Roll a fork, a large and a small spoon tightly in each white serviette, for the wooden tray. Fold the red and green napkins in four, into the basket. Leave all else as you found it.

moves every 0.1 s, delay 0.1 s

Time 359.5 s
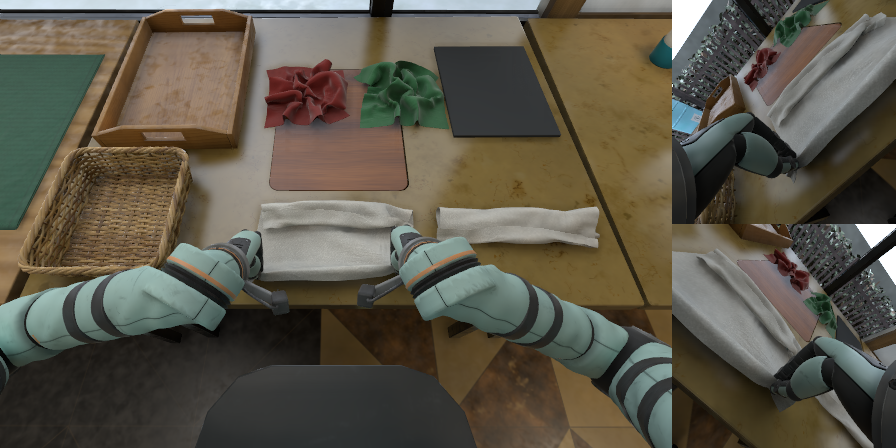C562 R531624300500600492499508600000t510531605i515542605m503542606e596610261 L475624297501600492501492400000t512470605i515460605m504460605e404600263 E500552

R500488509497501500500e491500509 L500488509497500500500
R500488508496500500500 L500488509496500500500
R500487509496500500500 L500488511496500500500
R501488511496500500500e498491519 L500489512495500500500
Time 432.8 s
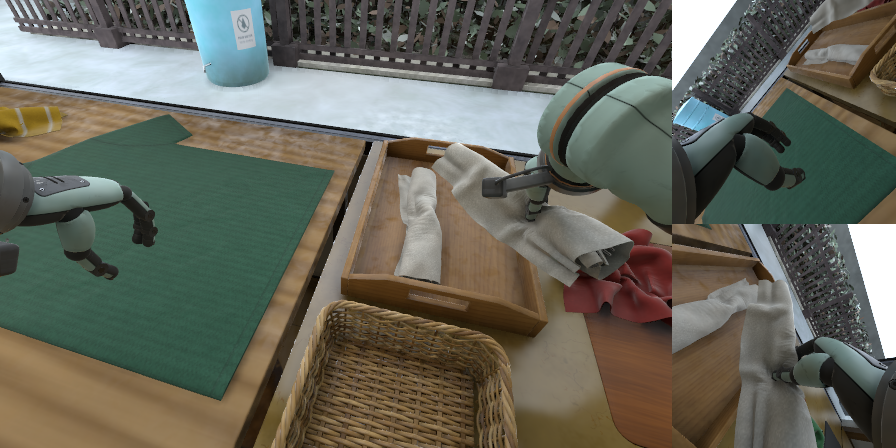C545 R571573331525596492529500596000t518545603i517560605m505541607e614554276 L451566306500600500468500405034t513484604i518437605m503438605e380539248 E500524

R504498509501517500500e493477507
R504498509501516500500e492478507
R504499508500516500500e489480508
R503499508500516500500e488482508
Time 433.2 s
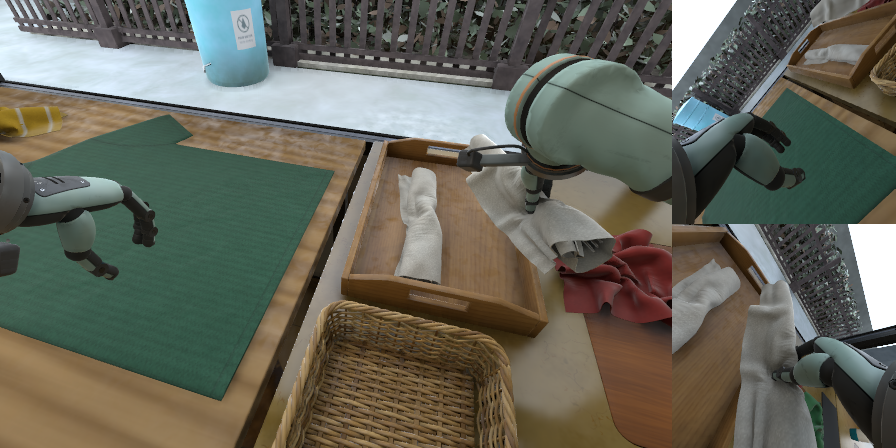C545 R573574335523596486552500585000t518545603i517560605m505541607e611543279 L451566306500600500468500405034t513484604i518437605m503438605e380539248 E500524

R503498509501516500500e486482508
R504500508501516500500e486484508
R504502506500515500500e486485507
R504506505500515500500e486489507
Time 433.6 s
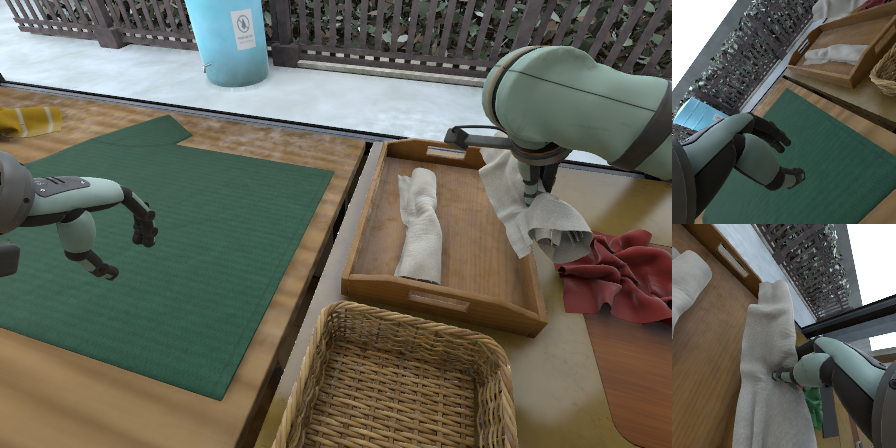C545 R574575339518596481572500570000t518545603i517560605m505541607e605534281 L451566306500600500468500405034t513484604i518437605m503438605e380539248 E500524

R504506504501515500500e487491506
R505507503501513500500e488494506
R503503501500508500500e492497504
hold
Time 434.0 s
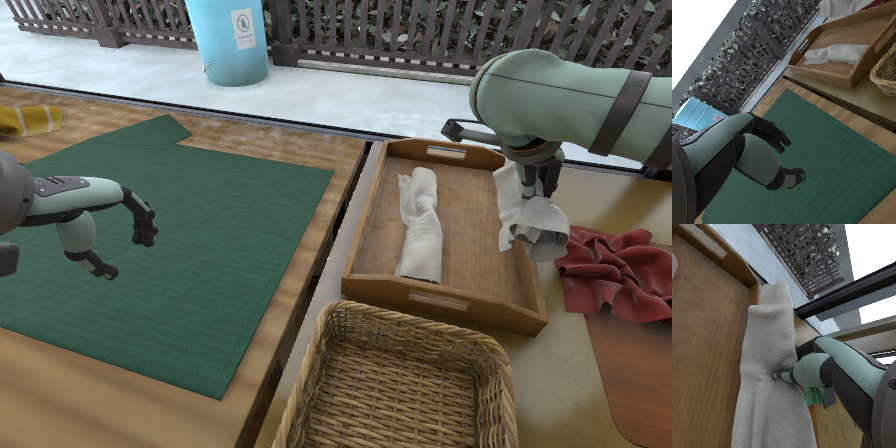C545 R576579341514596478585500553000t518545603i517560605m505540607e601531283 L451566306500600500468500405034t513484604i518437605m503438605e380540248 E500524

hold
hold
hold
hold
R501499499
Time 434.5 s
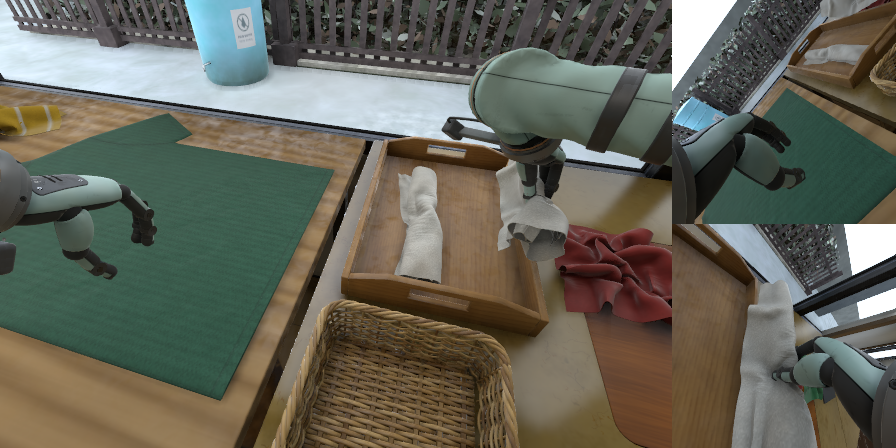C545 R576578341514596478585500553000t518545603i517560605m505540607e601530283 L451565306500600500468500405034t513484604i518437605m503438605e380539248 E500524

hold
hold
hold
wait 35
R495503501e493502504
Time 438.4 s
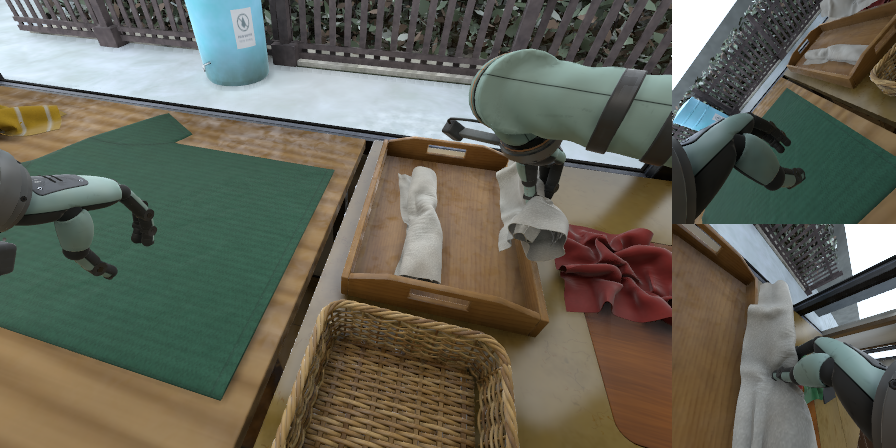C545 R576578341514596478585500553000t518545603i517560605m505540607e601530283 L451565306500600500468500405034t513484604i518437605m503438605e380539248 E500524

R491507503500501500500e487500507
R489508505e485502508
R489509505
R489509504501501500500
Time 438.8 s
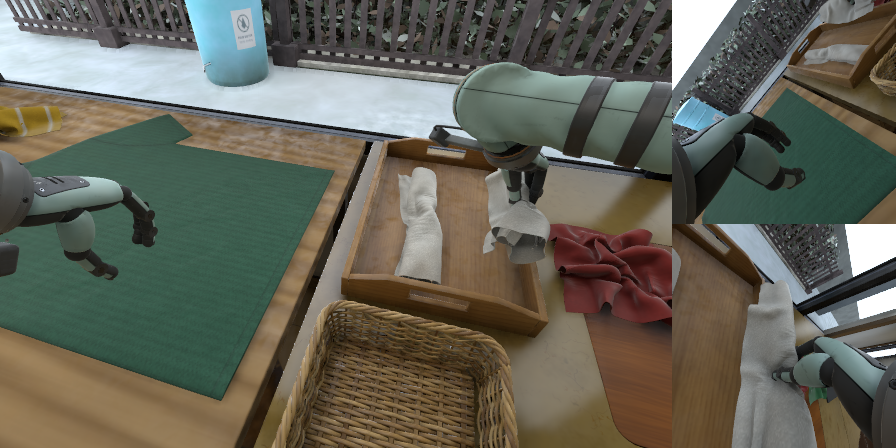C545 R572583343514596477585500552000t518545603i517560605m505540607e596531286 L451566306500600500468500405034t513484604i518437605m503438605e380539248 E500524

R490509504
R493509503
R496510501
R497511501
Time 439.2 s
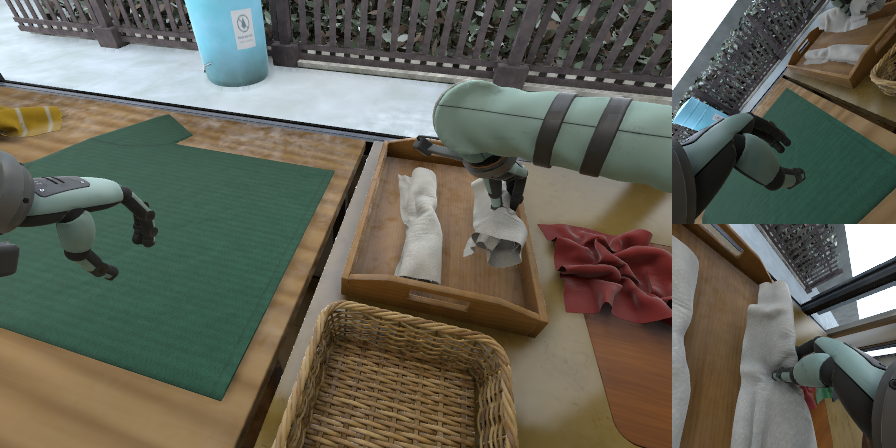C545 R568588345514596478586499551000t518545603i517560605m505540607e593534288 L451566306500600500468500405034t513484604i518437605m503438605e380539248 E500524

R497511501
R497511501
R498511500
R500510499
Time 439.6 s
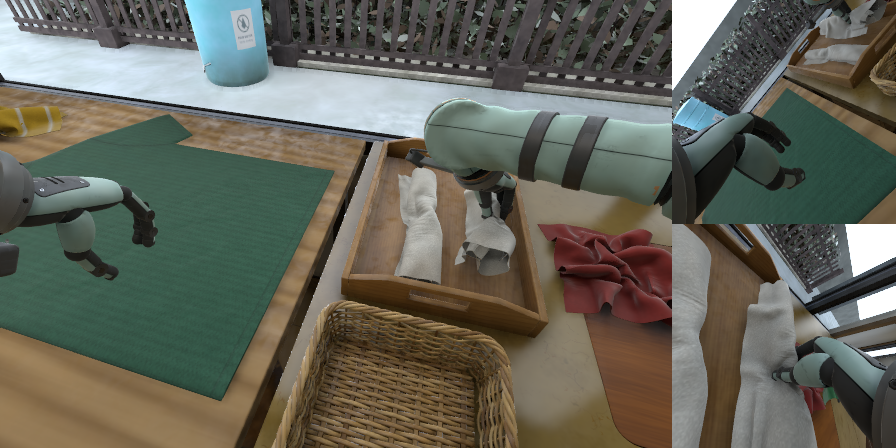C545 R567594346514596478586499551000t518545603i517560605m505540607e591538289 L451566306500600500468500405034t513484604i518437605m503438605e380539248 E500524

R502509498
R503509498
R504509498
hold
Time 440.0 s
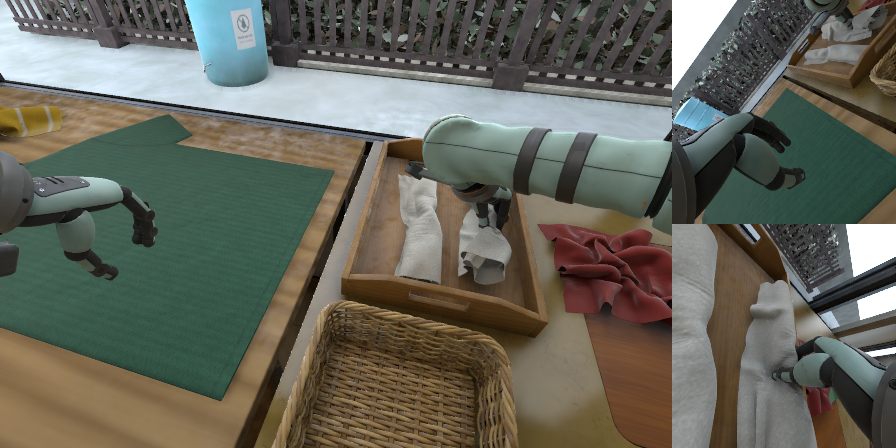C545 R568599346514597478586499551000t518545603i517560605m505540607e592541289 L451566306500600500468500405034t513484604i518437605m503438605e380539248 E500524

R501499498
R500498498
hold
hold
hold
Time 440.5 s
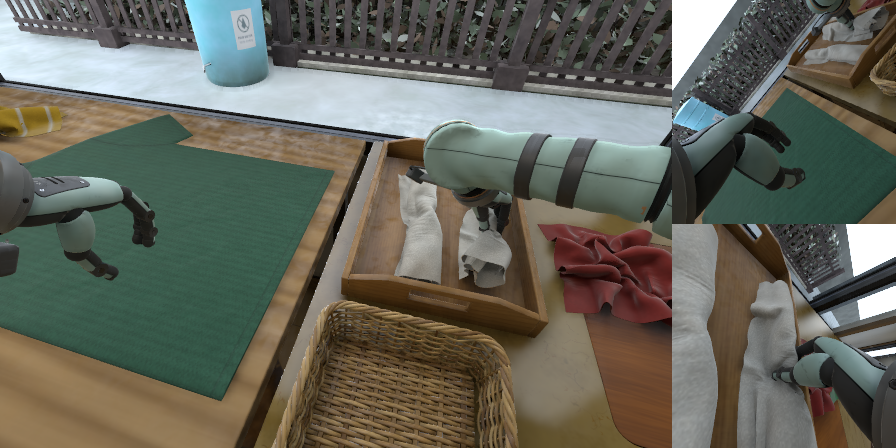C545 R568600346514597478586499551000t518546603i517560605m505540607e592541289 L451566306500600500468500405034t513484604i518437605m503438605e380539248 E500524

R501499499
R502501499
R502503498
R502503498
R502502498
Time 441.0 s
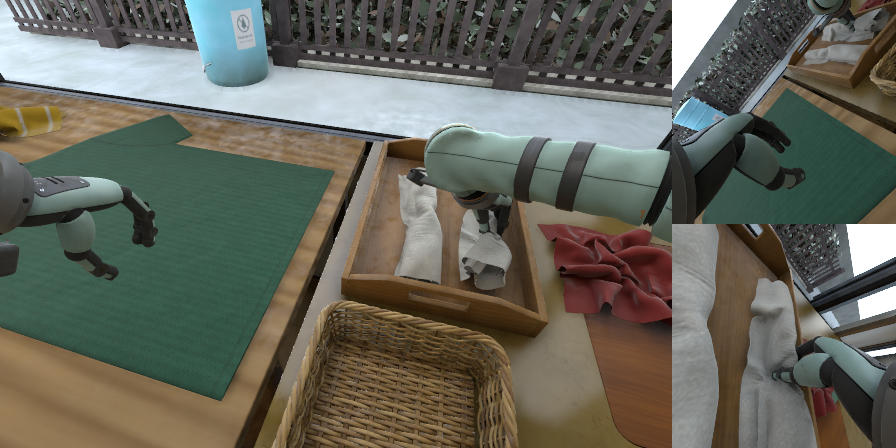C545 R569601346514597478586499551000t518546603i517560605m505540607e592542289 L451566306500600500468500405034t513484604i518437605m503438605e380539248 E500524

R502502498
hold
hold
R501498499
hold
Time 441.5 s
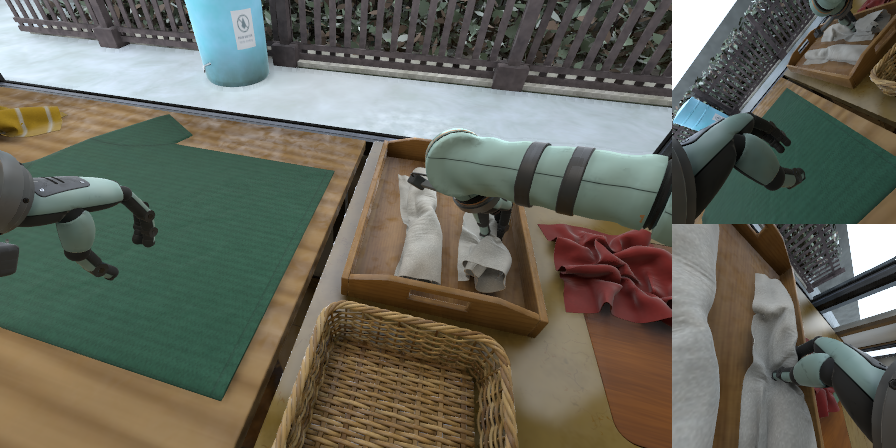C545 R569603346514597478586499551000t518546603i517560605m505540607e593543289 L451566306500600500468500405034t513484604i518437605m503438605e380539248 E500524

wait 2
Rt495499500i500499500m499499498
Rt495480503i500505501m499516501
Rt495468502i501509501m499524500
Rt496465500i501509500m500528500
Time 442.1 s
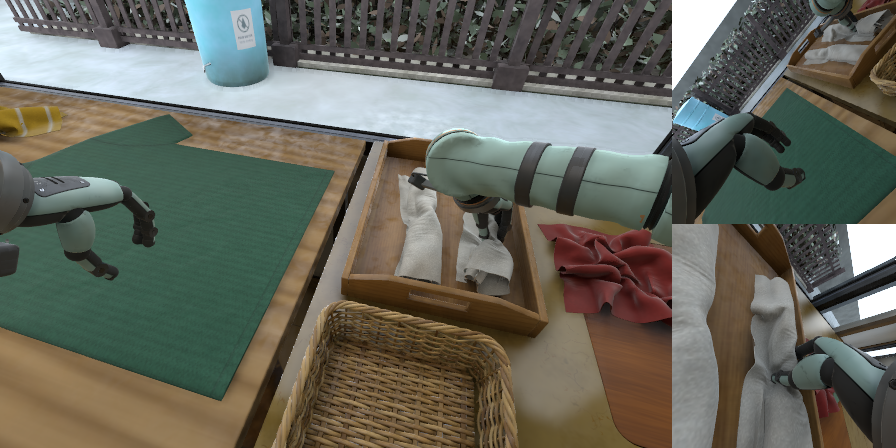C545 R569602346514597478586499551015t515531606i517564606m503553607e593543289 L451566306500600500468500405034t513484604i518437605m503438605e380539248 E500524

Rm500516498
Rt499489499m500509499
Rm500503499
Rm500501500
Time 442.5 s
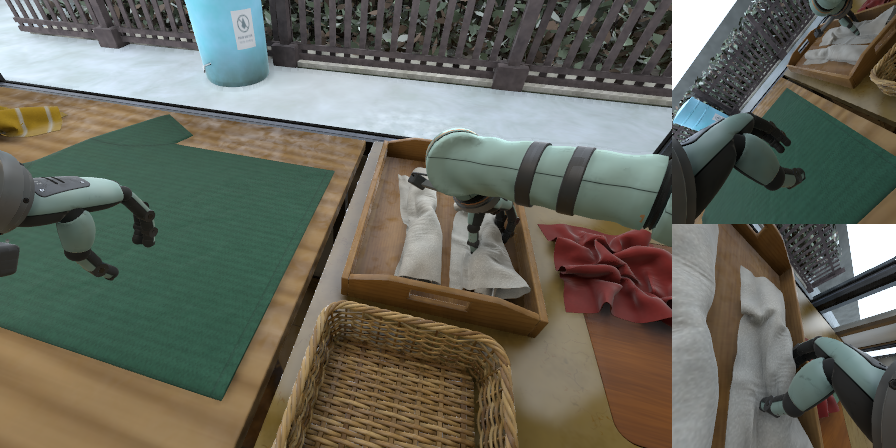C545 R569602346514597478586499551048t513509605i518570605m503570605e593543289 L451566306500600500468500405034t513484604i518437605m503438605e380540248 E500524

hold
hold
hold
R500499498
hold
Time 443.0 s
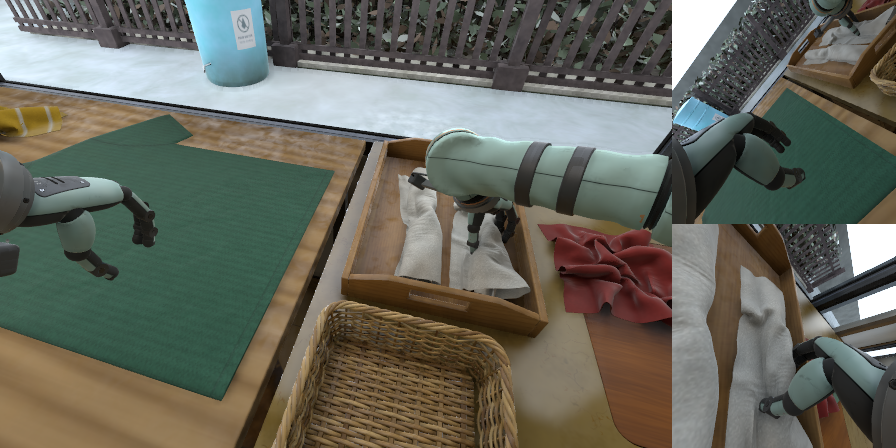C545 R569602346514597478586499551048t513509605i518570605m503570605e593543289 L451566306500600500468500405034t513484604i518437605m503438605e380540248 E500524

hold
R501499499
hold
hold
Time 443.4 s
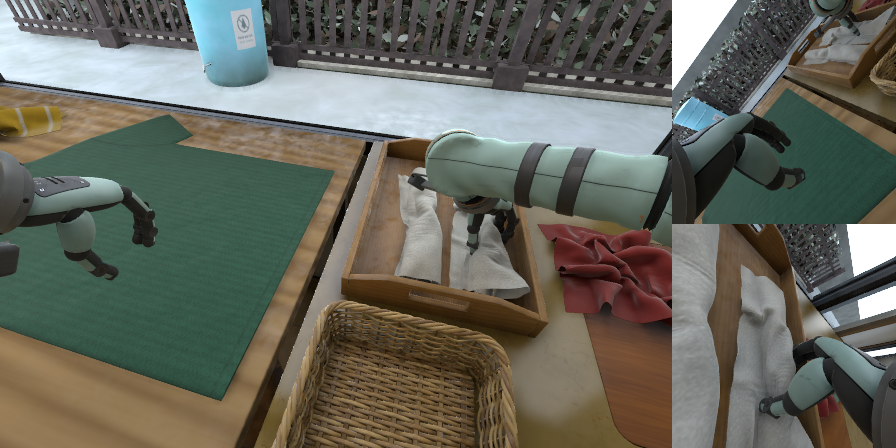C545 R569603346514597478586499551048t513509605i518570605m503570605e593543289 L451566306500600500468500405034t513484604i518437605m503438605e380540248 E500524

hold
hold
hold
R500499499
hold
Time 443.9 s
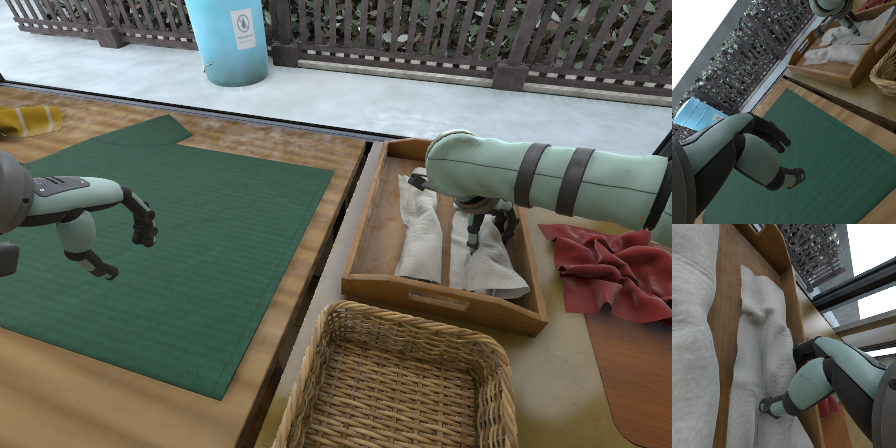C545 R569603346514597478586499551048t513509605i518570605m503570605e593543289 L451566306500600500468500405034t513484604i518437605m503438605e380539248 E500524

R500496499
R501492498
R501490498
R500490499
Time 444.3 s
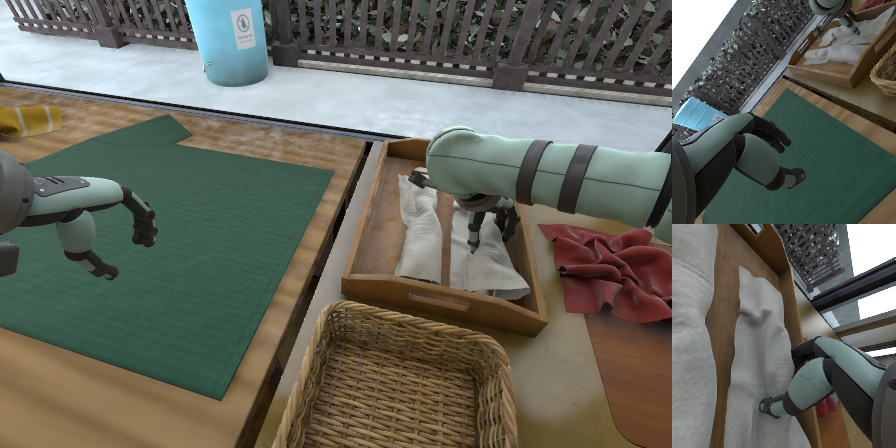C545 R569601345514597478586499551048t513509605i518570605m503570605e593541289 L451566306500600500468500405034t513484604i518437605m503438605e380539248 E500524

R500488499501499501500
R501485498501498501500
R501483497502497501500
R500483497502497502500
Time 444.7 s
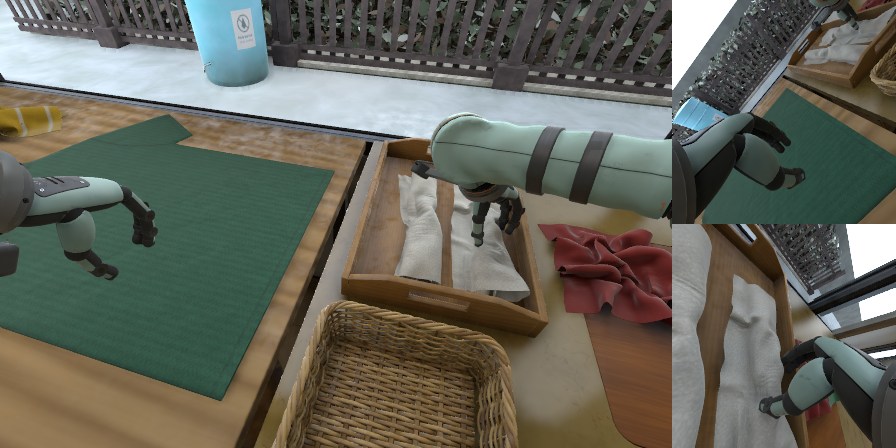C545 R569595345513597480584499554048t513509605i518570605m503570605e595538287 L451566306500600500468500405034t513484604i518437605m503438605e380539248 E500524

R500484497502497502500
R500484497502496501500
R501486497501491501500e509502496
R501489496500485501500
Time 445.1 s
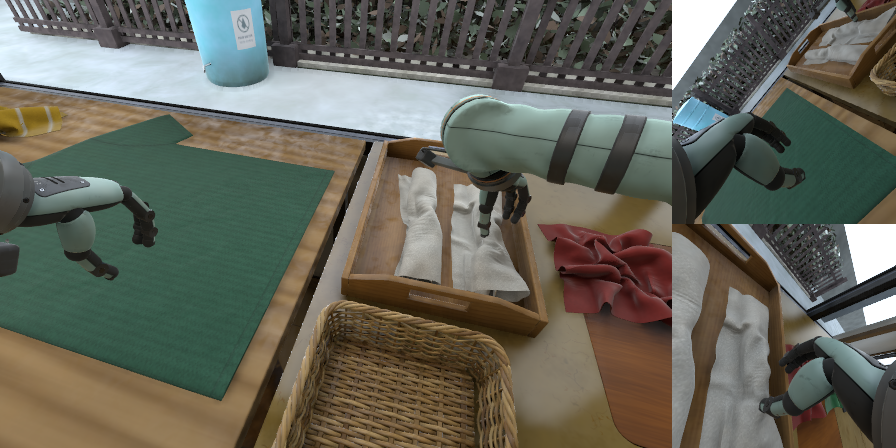C544 R569589345513598484579500561048t513509605i518570605m503570605e599536285 L451566306500600500468500405034t513484604i518437605m503438605e380540248 E500524

R502490495501483501500
R502490495501482501500
R502491495501482501500
R502491495500482500500
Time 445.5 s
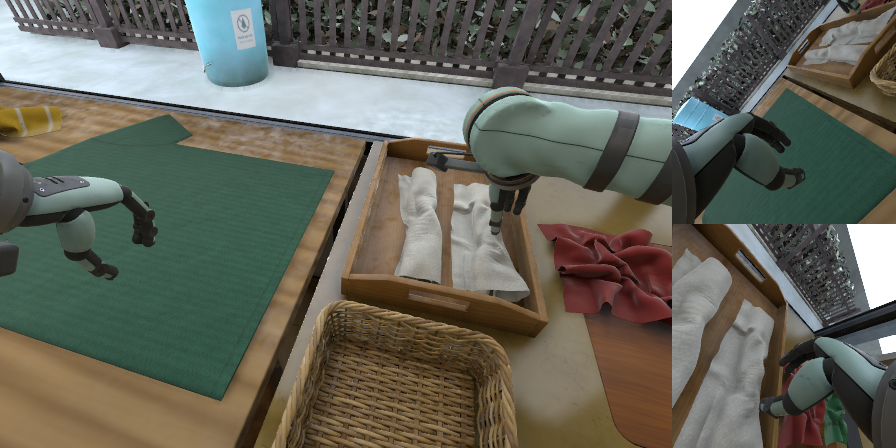C545 R570585343515598489560500580048t513509605i518570605m503570605e607537281 L451566306500600500468500405034t513484604i518437605m503438605e380540248 E500524

R502491495500482500500
R502491495500482501500
R502491495501482501500
R502491496501483501500
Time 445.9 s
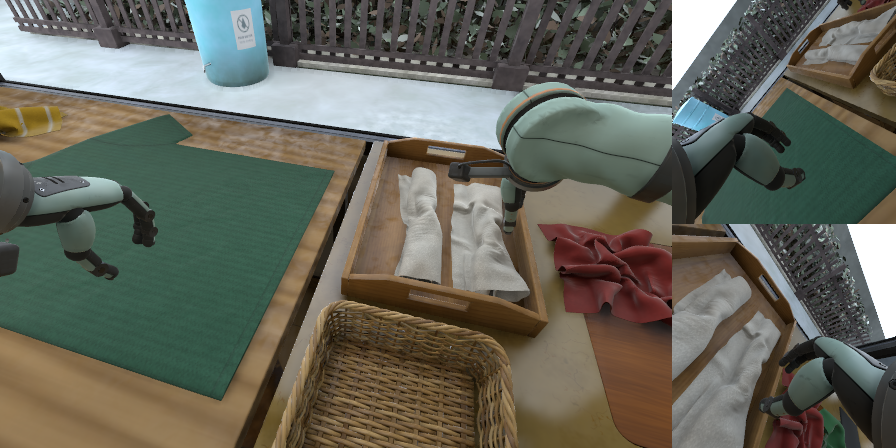C545 R571582342517598494536499593048t513509605i518570605m503570605e614538276 L451566306500600500468500405034t513484604i518437605m503438605e380540248 E500524

R502493497500489501500
hold
hold
hold
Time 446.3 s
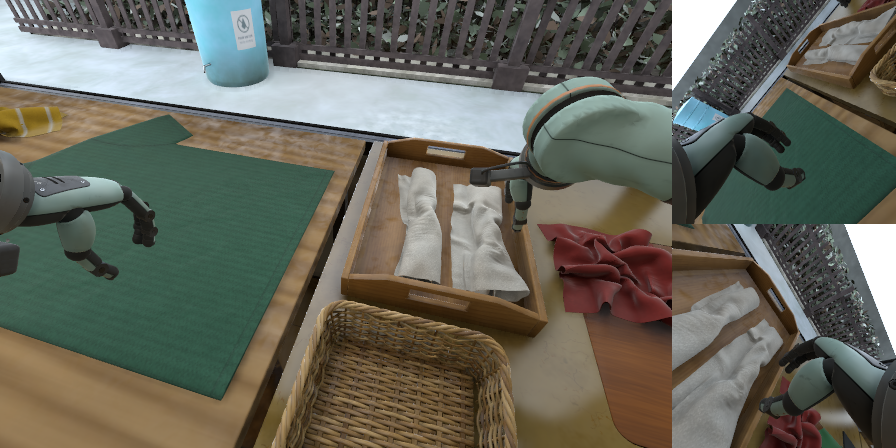C544 R571581341517598496526500596048t513509605i518570605m503570605e616538273 L451566306500600500468500405034t513484604i518437605m503438605e380540248 E500524

R494502496504500502500t500504500i500496500m500496500
R489505493508499503500i500497500m500498500
R487506492509499503500t500501500m500498500
R487506493509500503500t500502500i500499500m500499500
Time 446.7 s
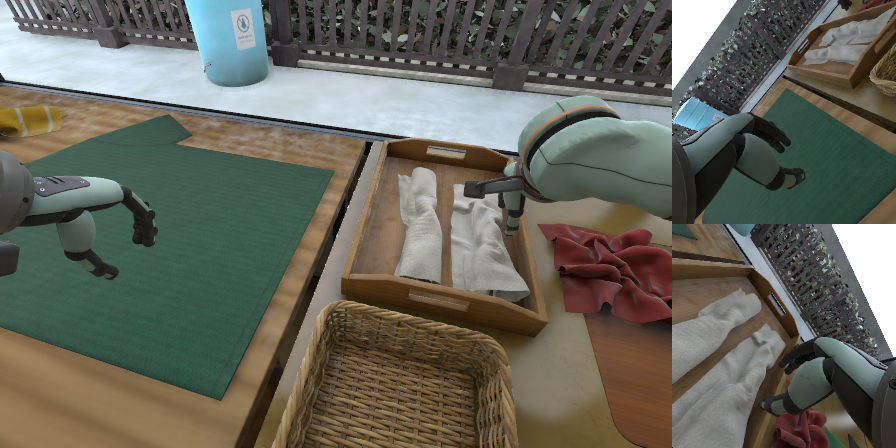C544 R567583340514599505526492596043t513512605i518567605m503567605e618540273 L451566306500600500468500405034t513484604i518437605m503438605e380540248 E500524

R487506493509500504500t500506499i499496500m500497499
R488506493509499504500t500501500i500499500m500499500
R488506492509499503500t500506500i500496500m500497500
R488506493509499503500t500498500i500501500m500500501
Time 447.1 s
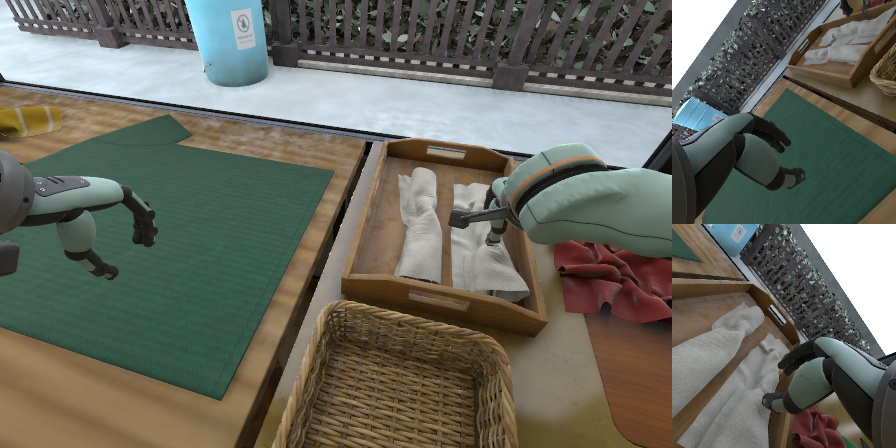C544 R561586337509598519526480594038t513515605i518565605m503565605e619543272 L451566306500600500468500405034t513484604i518437605m503438605e380540248 E500524

R491509496
R495511498502500501500m500501500
R497512499
R498512500
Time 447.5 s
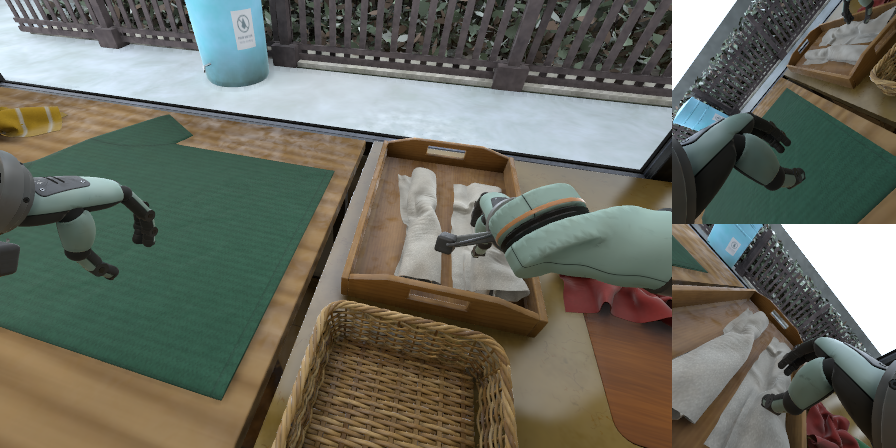C544 R558591337507597524526475593040t513513604i518566605m503565606e618547273 L451566306500600500468500405034t513484604i518437605m503438605e380540248 E500524

R498512500
R497511500
R499509499
R500508499
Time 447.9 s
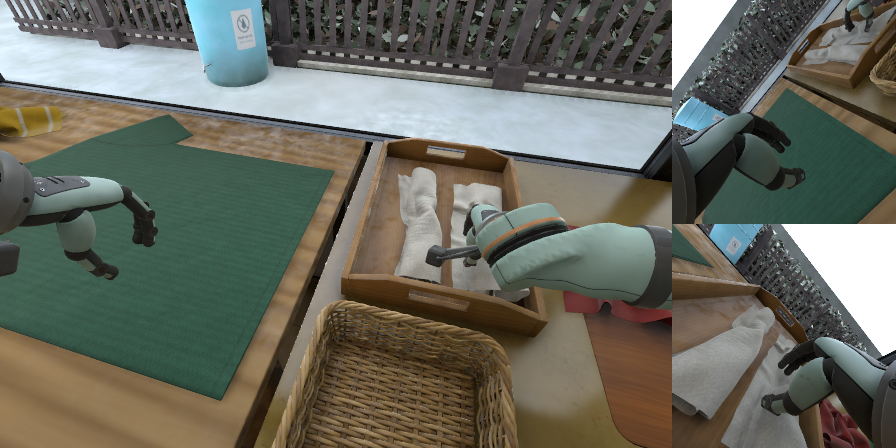C545 R558597337507597524526475593040t513513604i518566605m503566605e617551274 L451566306500600500468500405034t513484604i518437605m503438605e380540248 E500524

R500508499
R500507499
hold
hold
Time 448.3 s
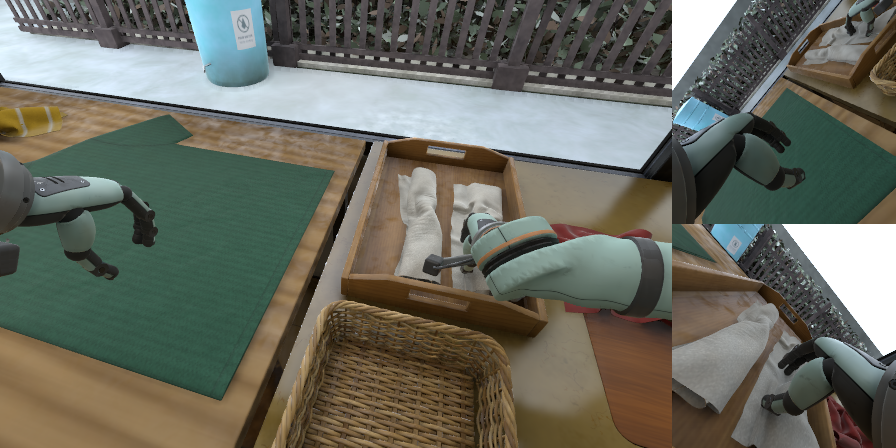C544 R557600337507597524526475593040t513513604i518566605m503566605e617552274 L451566306500600500468500405034t513484604i518437605m503438605e380540248 E500524

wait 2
R500499499
R500500499
R501501499
R501502499
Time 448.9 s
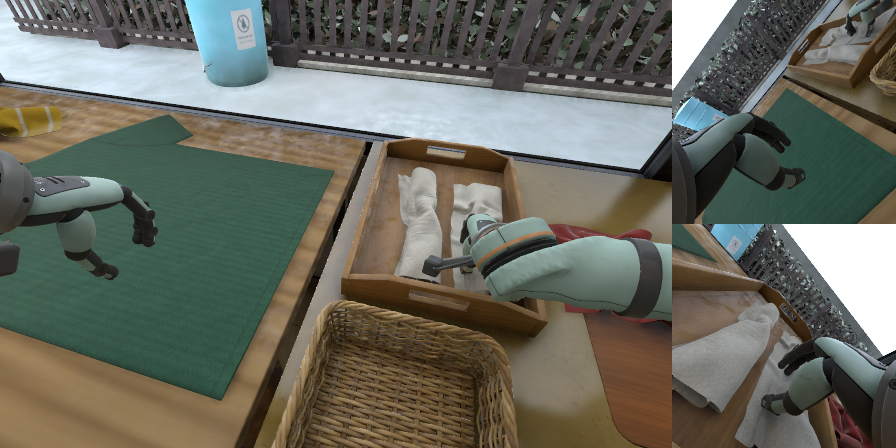C544 R557600337507597524526475593040t513513604i518566605m503566605e617553274 L451566306500600500468500405034t513484604i518437605m503438605e380540248 E500524

R500502499
R500502499
R500502499
R500502499
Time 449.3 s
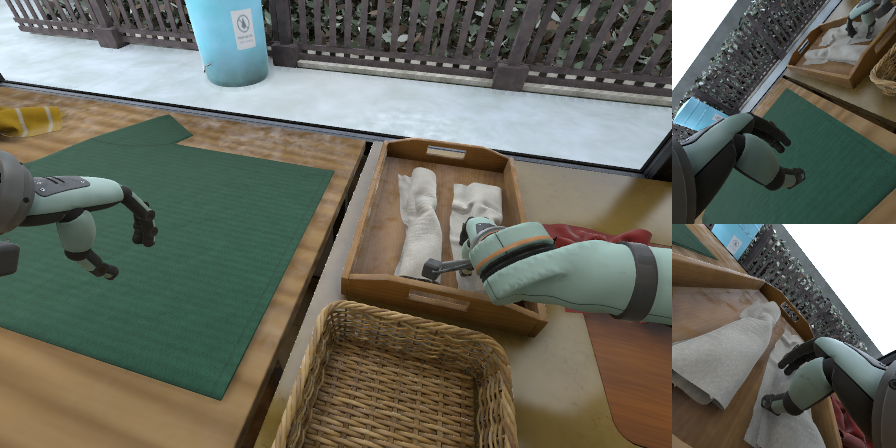C544 R558602337507597524526475593040t513513604i518566605m503566605e617554274 L451566306500600500468500405034t513484604i518437605m503438605e380540248 E500524

R500503499
R500499500
hold
hold
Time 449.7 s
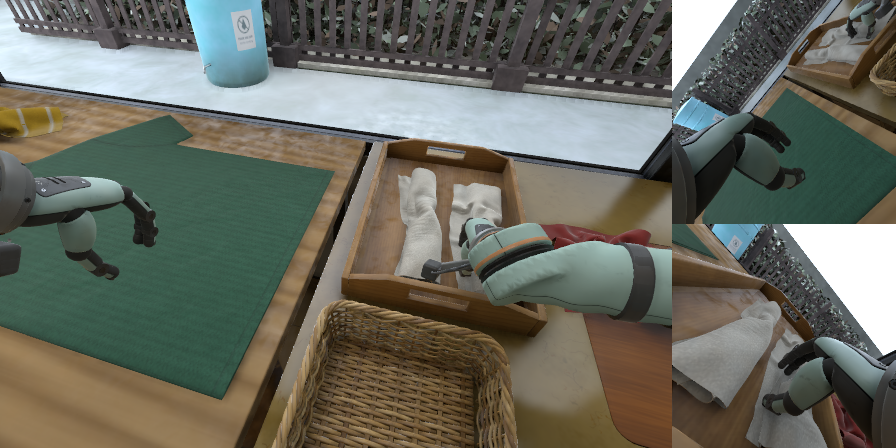C544 R557602337506597523526476594040t512514604i518566605m503566605e616554274 L451566306500600500468500405034t513484604i518437605m503438605e380540248 E500524

Rt501499501
hold
hold
R498499500t501498500
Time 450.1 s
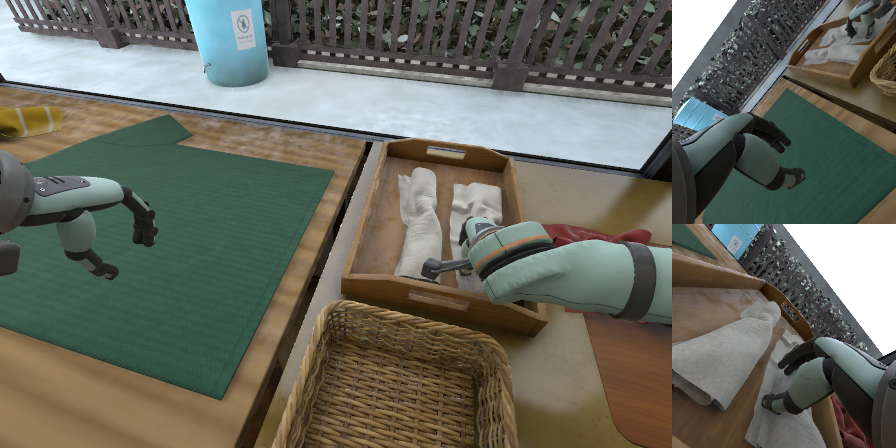C544 R557602337507597524526476593039t512514605i518566605m503566605e616554274 L451566306500600500468500405034t513484604i518437605m503438605e380540248 E500524

R496499500
R495499501
R495499501
R495499501500500500500
